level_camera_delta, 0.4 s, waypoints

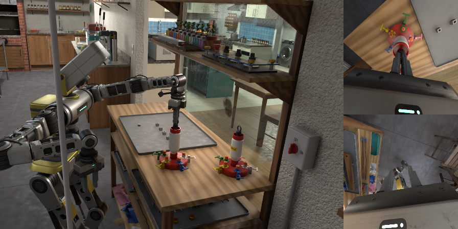R -290 695 1008, 0 100 0, -63 0 -78, 37. L 49 550 1402, 0 100 0, 41 0 91, 5. Base. Camera 796, 2 35 94, 100 -5 0

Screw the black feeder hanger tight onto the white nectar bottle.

R500500500 L500500500500501500542 B500500500
